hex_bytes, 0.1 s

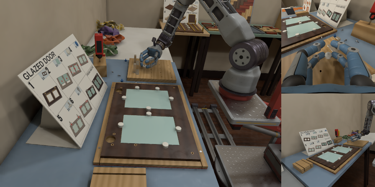R 50 468 1091, -51 34 -79, -84 0 55, 13, tips 19 -14 147, 18 14 147, -18 16 147, -18 -16 147. Base. Camera 1356, 3 53 85, 100 -5 0

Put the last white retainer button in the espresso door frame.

8117E88218357267D3E5E8008008008008008008007F3800800800800800800800
